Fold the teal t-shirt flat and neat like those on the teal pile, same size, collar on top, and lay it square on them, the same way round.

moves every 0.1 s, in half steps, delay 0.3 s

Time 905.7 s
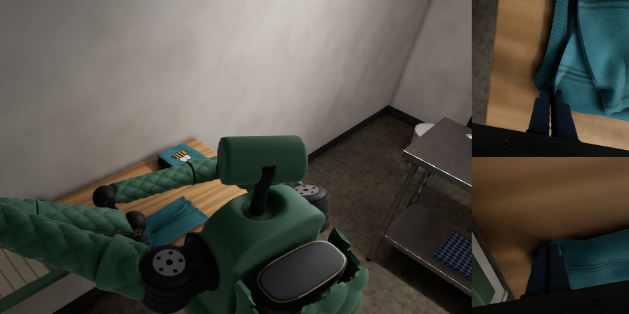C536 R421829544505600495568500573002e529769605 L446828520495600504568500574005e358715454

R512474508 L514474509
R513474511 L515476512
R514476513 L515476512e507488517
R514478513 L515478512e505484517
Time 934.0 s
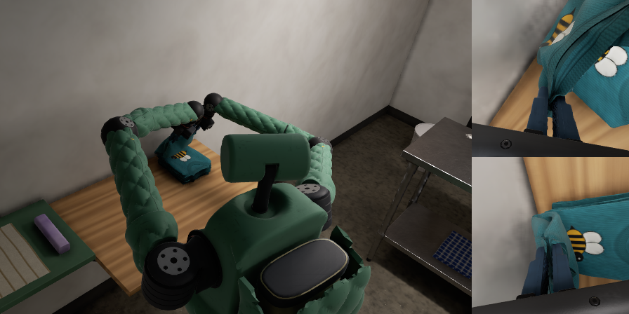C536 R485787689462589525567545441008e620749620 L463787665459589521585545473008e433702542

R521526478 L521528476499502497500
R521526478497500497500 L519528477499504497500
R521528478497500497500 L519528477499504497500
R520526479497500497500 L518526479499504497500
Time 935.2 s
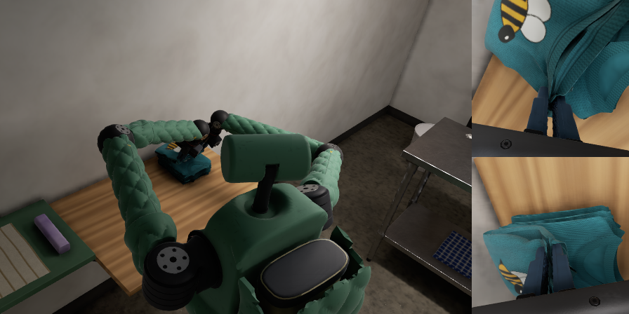C536 R497805678466592521569539439008e631753616 L475805654466592521586540467008e430709541

hold
hold
hold
L499494496
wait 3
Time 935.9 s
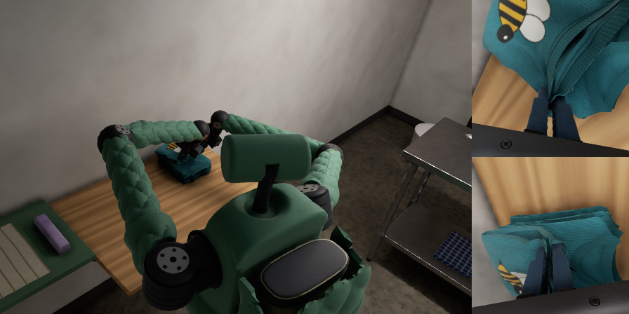C536 R497805678466592521569539439008e632753615 L475805654466592521586539467008e430710541

R502498494498500499500 L499498496498500499500
R503498492497502497500 L502498494497500497500
R505500491496502494500 L505498491496500494500
R507502487496500494500 L507500487496502492500
R509502486494500494500 L509504486497502490500
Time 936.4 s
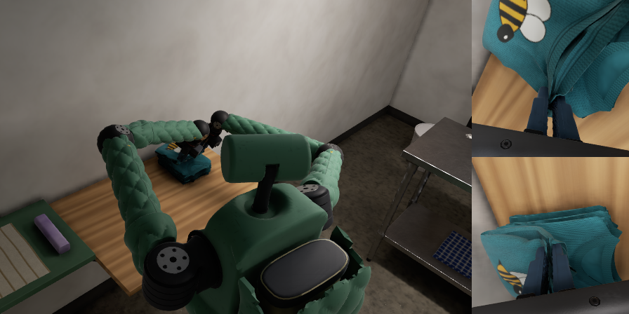C536 R497805678466592520569539439008e632753615 L475805654466592520586539467008e430710541

R509502486493500491500 L509504486495502490500
R508504488491500490500 L508506488495500490500
R508506490491500490500 L508508490496500488500
R508508490491500488500 L508508490495502485500
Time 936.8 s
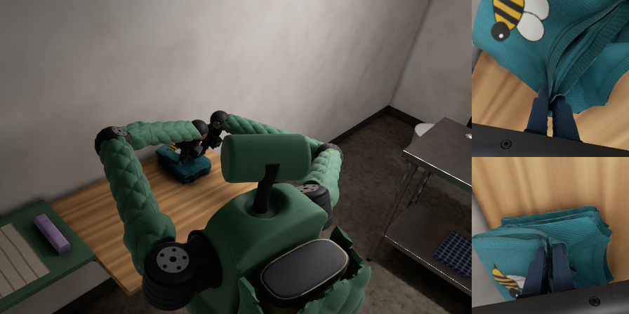C536 R499806676471594517570533437008e631753616 L477806652472594518588533466008e428711540

R508510490489500488500 L508508490495502485500
R505510491489500488500 L506510489495502485500
R505510491491500490500 L505512491494502487500
R503510492494500492500 L502510494495500490500
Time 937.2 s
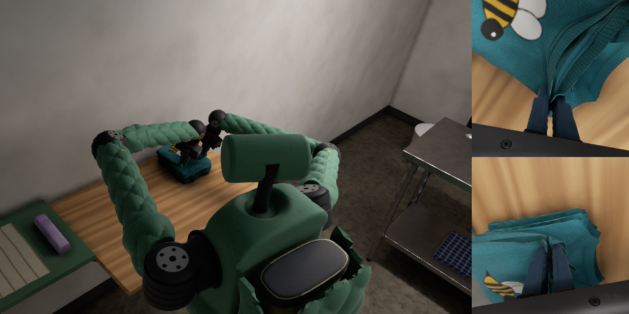C536 R500808674477597511572525435008e629753616 L479808651480597515590525464008e425714539

R503512497496500494500 L501510496
R501510498497500497500 L499512496499500497500
R499510497 L499512496499500497500
R499508497 L499510497
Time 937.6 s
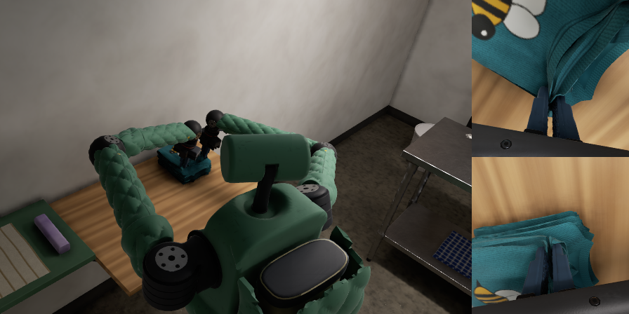C536 R501811673484599505574515434008e626753617 L480811650489599511592514463007e424719538

R499508497 L499506497
hold
R499506497499500497500
hold
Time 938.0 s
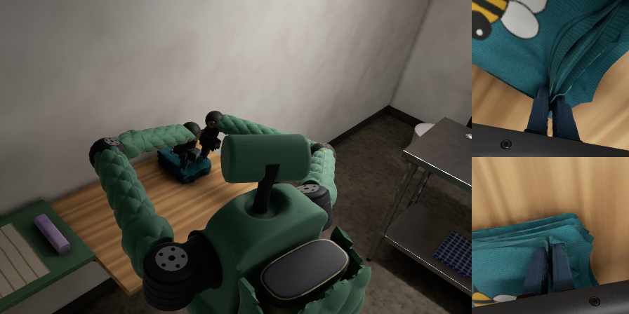C536 R501813673485599504574514434008e625754618 L480813650490599511592513463007e423721538

hold
hold
hold
hold
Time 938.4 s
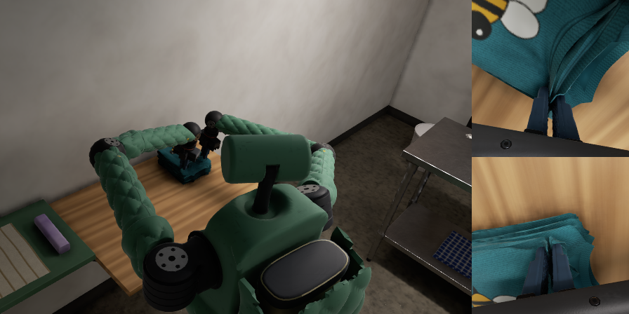C536 R501813674486599503574513434008e624754618 L480813649490599511592513463007e424721538

hold
hold
hold
hold
hold
R499504496
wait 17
R499502497500500500504 L499500497500500500504
R499498496500500500506 L499498497501500498506
R502498494 L501498496
R505496493499500497508 L505496493499500497508
R505496491 L507494492
R506496489499500497507 L508494494499500497507
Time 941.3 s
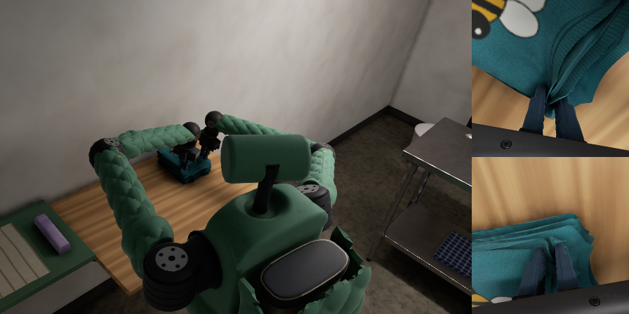C536 R501813673486599503574513434014e624754618 L480813650491599511592512463014e423721538

R508496490e490498503 L511496493
R508496490498500499509 L509498493501500498509
R506496489498500499500 L509498493501500498500
R506498489499500497507 L508498494499500497507
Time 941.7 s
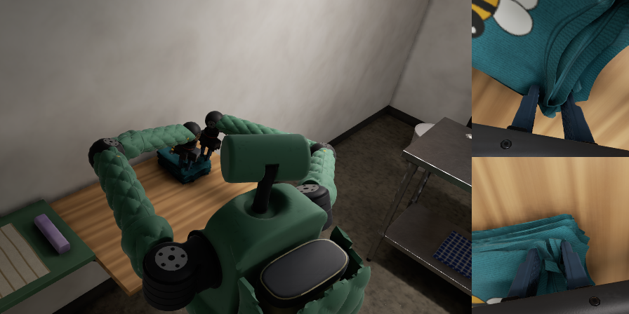C536 R503813672487599502574511434029e625754618 L481813649493599510592511463029e423721537

R507498492499500497500 L508496494
R507498492499500497509 L508496494499500497508
R507498492 L509498493
R507498492500500500506 L509498493500500500507
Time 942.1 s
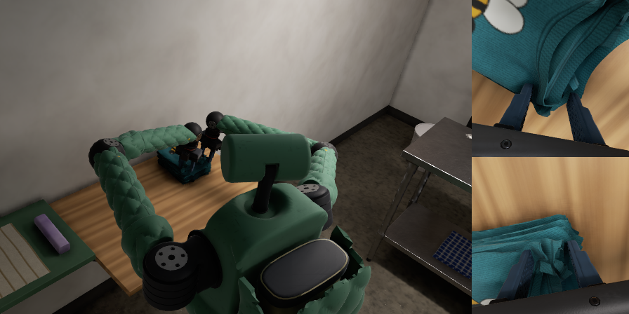C536 R504813671488599501574510433045e626753617 L483813648494599510592510463045e423722538

R507498492 L509498493
R505498491500500500503 L508498494500500500503
R503496491 L506496494
R503494492 L504494495
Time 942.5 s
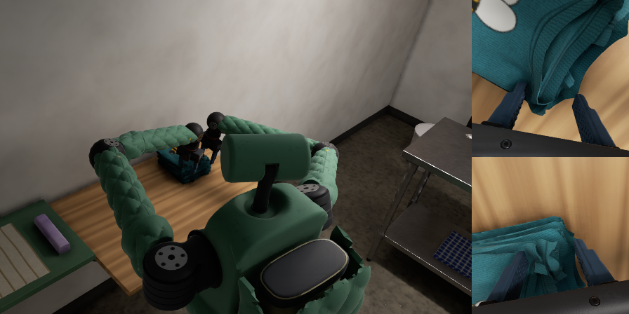C536 R506813670489599500574509433060e627752617 L485813647494599509592509463060e424722538

R502488494 L504486495
R502478494 L504478495
R503462497499500497500 L502462494501500498500
R503448497497500497500 L499448496499500496500
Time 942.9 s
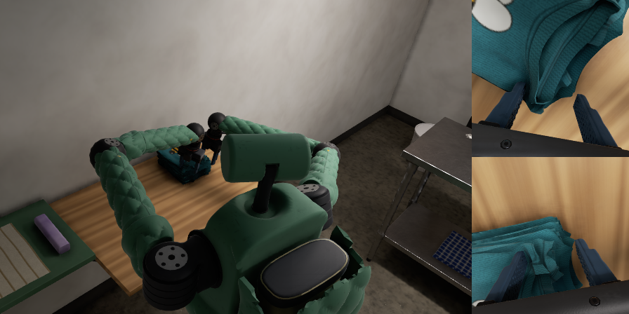C536 R506813669489599500574509433063e629752617 L486813647494599509593509463063e424722538

R504432501497500497500 L494434494498500495500
R504424506497500497506e483496507 L491428490498500495506e498476499
R502418511497500497500e476474515 L486418491498500495500
R500418513498500495510e471470517 L482416492498500495510
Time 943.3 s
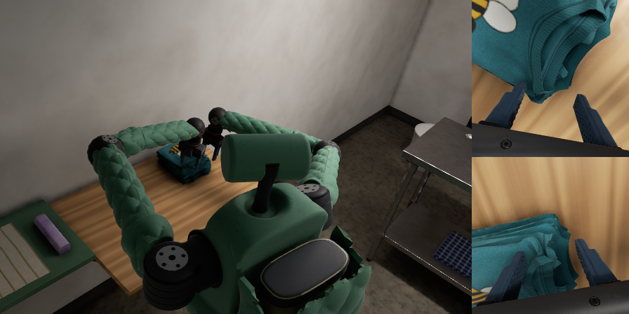C536 R507807669490599499574507433063e629750617 L487806647496599509593507463063e422718537

R498414516498500495500e464476517 L479418493
R495422513495500496503e463484515 L479422495499500496503
R496432511497500497500e463484515 L483432494498500495500
R499444510497500497503e468486512 L485444495
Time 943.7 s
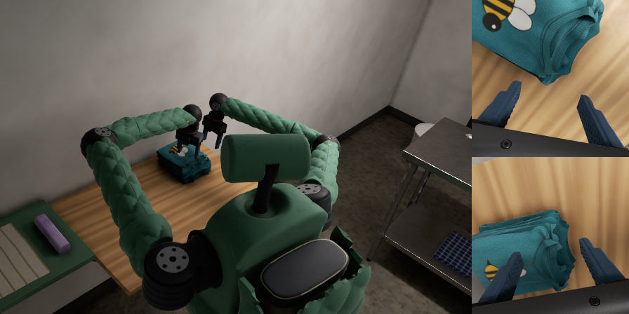C536 R508789672493600497574503433073e627744619 L483789645500600507593503463073e418710535

R500458506 L489460494499500497500
R501472503 L495472496
R501486498
L499494497500500500503
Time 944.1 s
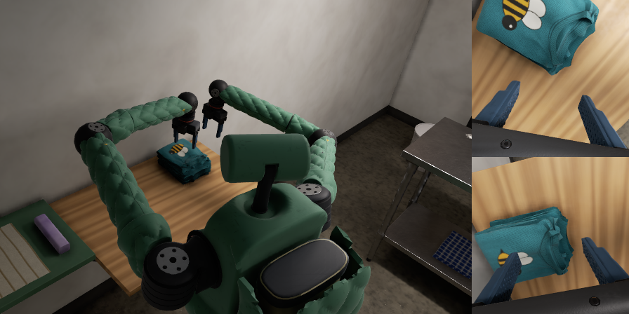C536 R507776675495600494574500433079e623740621 L480776645502600506593500463076e415704532

R499496497
hold
hold
hold
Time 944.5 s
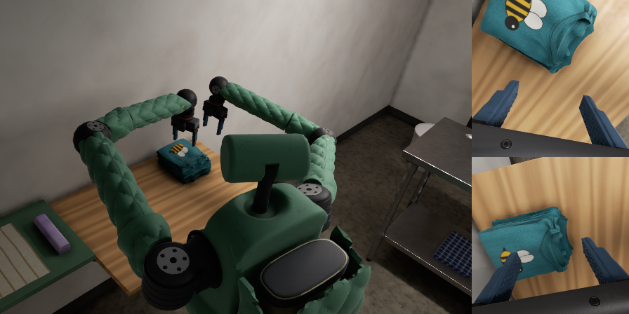C536 R507774675495600494574500433079e622739622 L479774645503600506593499463079e414702531

hold
hold
R499496496
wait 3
R499498496503500499496 L501500496502500501496
R499502496503500499486 L501504496502500501486
R498510493 L503510497
R497518490500500500475 L505516498500500500487
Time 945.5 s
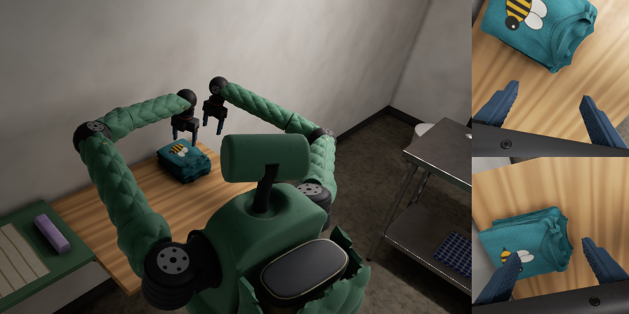C536 R507774675495600494574500433079e622739622 L479774645503600506593499463079e414703531

R495524490 L507524498
R495526490500500500487 L506528500500500500488
R495528490 L505530498
R498530489500500500490 L505530498500500500490
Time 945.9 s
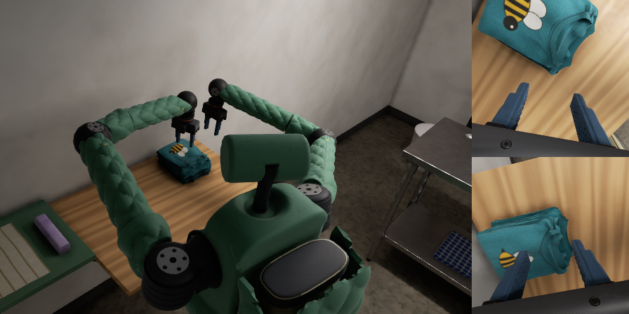C536 R507777674496600495574500433052e622740622 L480777645503600507593500463052e415704532

R498532489 L505530498
R500532489500500500491 L505532498502500501491
R499530491 L503532497
R499530491500500500494 L504532495500500500493
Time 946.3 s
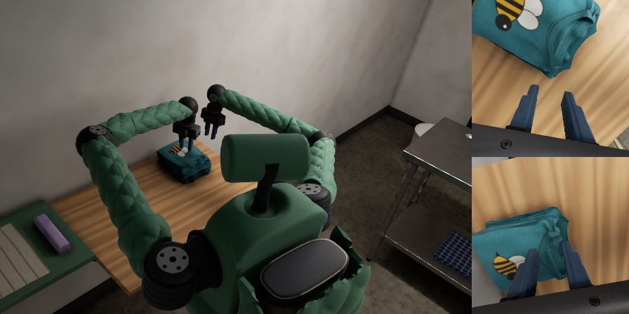C536 R506783673496600495574500433029e622742621 L481783645503600506593500463030e416708533

R498532493 L504532495
R500532494500500500495 L504530495500500500496
R502530494 L504530495
R503530492e492512499 L504532495
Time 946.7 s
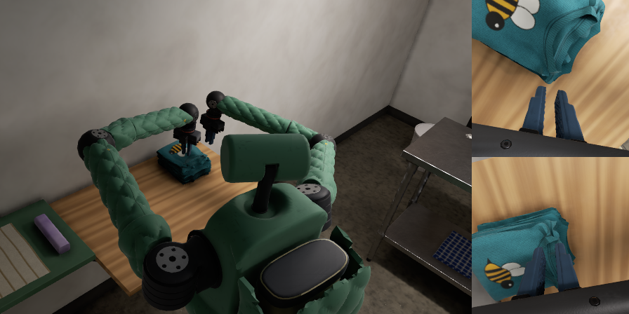C536 R506791671496600495574500433014e623745620 L482791645502600507593500463014e417712534

R502530494 L504532495
R502530494502500501500 L503532492500500500497
R504532495 L503532492
R504532495500500500503 L502532494
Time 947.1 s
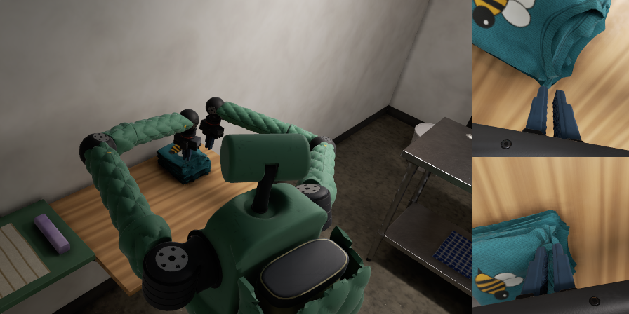C536 R506798671496600495574500433009e624747620 L483798645502600506593500463009e417716534

R505530493500500500503 L504530495
R505528493500500500503 L505528493
R505524493500500500495 L505524491
R505520493 L503520491
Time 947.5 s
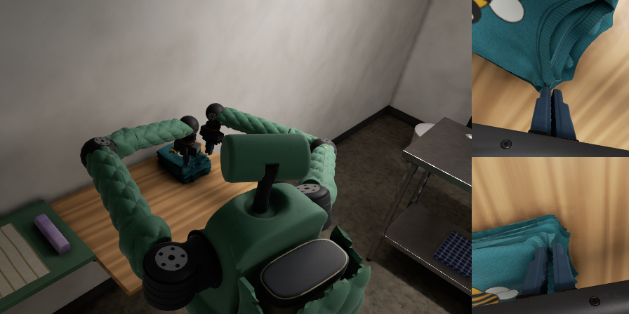C536 R507805670496600495574500433009e624750619 L484805644502600506593500463002e418720535

R502512494 L503514492
R502506494 L501508496
R501502496
hold
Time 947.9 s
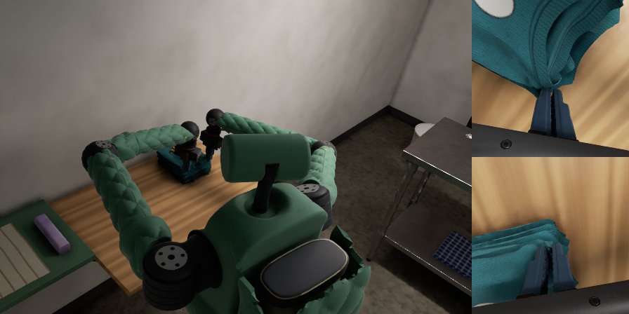C536 R508811669496600495575500433002e625752618 L485811643502600506593500463002e418723535

hold
R499496497
hold
hold
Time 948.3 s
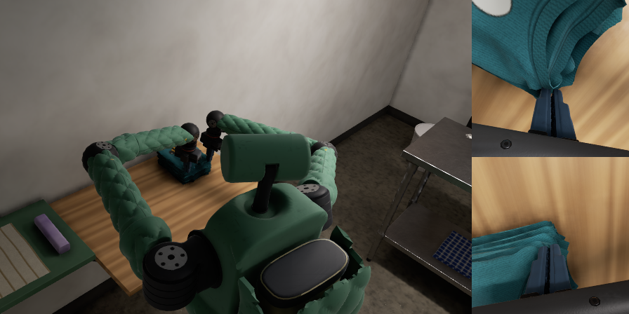C536 R508813669495600495575500433002e626752618 L485813643502600506593500463002e419724535

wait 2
R501496496 L502498494
R502496494 L503498492
R503498492 L505498491
R505498491 L507498492
R508496490 L508498490
R510496489 L508498490
